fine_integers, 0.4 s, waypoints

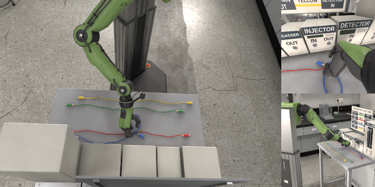R 423 -491 36, 53 17 -83, 32 -95 1, 14, tips 18 27 106, 18 68 108, 7 43 74, -10 41 66. Base. Camera 601 -743 1008, -28 37 -88, 69 72 9
42257,-49073,3606,-28860,-4749,-8753,1377,1758,2681,10619,1769,6780,10768,650,4337,7398,-1017,4054,6592,0,0,0

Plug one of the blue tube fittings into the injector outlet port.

45442,-47872,198,-28785,-4828,-8722,1397,1747,2679,10641,1770,6785,10764,652,4338,7388,-1016,4062,6561,4,0,-3
